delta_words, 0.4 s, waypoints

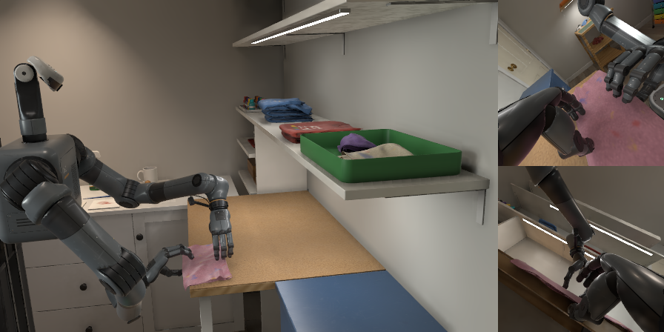R -231 621 1374, 86 31 40, 28 -95 13, 42, tips 17 17 123, 26 75 125, 6 76 124, -15 76 121. L -124 599 1397, 0 100 -1, -21 1 98, 45, tips 17 -16 124, 26 -78 125, 6 -78 124, -15 -78 121. Base. Camera 1463, -1 22 98, 100 4 0

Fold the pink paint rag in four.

R left 1 near 1 close 13t500506500i500492500m500492500r500492500 L open 1t500500500i500500500m500500500r500500500 B500500500
